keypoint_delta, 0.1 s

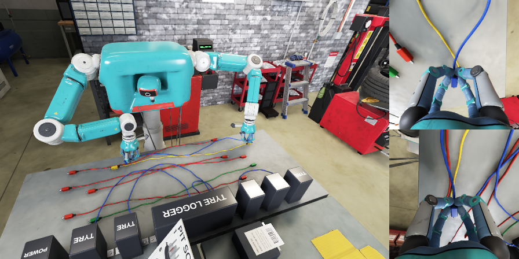R -284 725 698, -5 100 -7, -13 -8 -99, 12, tips 0 -10 120, 9 0 119, 0 15 122, -16 0 122. L 349 725 886, 9 100 -1, -66 7 75, 11, tips 0 10 120, 8 0 119, 0 -15 122, -16 0 123. Base. Camera 1591, 3 60 80, 100 -6 0

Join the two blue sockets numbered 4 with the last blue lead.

R529497488499500482509501505t500507496i488500493m500481490r520500489 L477497474510500489490501502t500495498i493500497m500514493r515500493
